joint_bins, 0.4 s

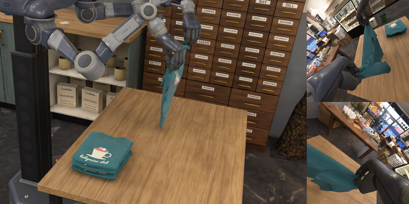R joints 21 81 -43 74 40 -98 28, 634 -157 1142, 1 0 -100, 100 2 1, 2, tips 16 42 121, 20 59 125, 4 59 124, -13 55 122, -28 56 109. L joints 35 95 -64 53 101 -84 -36, 627 192 1146, 0 -1 -100, -55 84 -1, 0, tips 15 -43 122, 21 -58 125, 4 -54 124, -12 -52 122, -27 -53 109. Torso joints 592. Base. Camera 884 -1492 1642, -20 87 -44, 96 27 9

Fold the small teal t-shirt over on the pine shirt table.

127 131 129 126 129 126 128 0 128 128 128 128 128 128 128 128 128 128 128 128 128 128 128 127 131 129 125 129 125 128 0 128 128 128 128 128 128 128 128 128 128 128 128 128 128 128 157 128 128 128
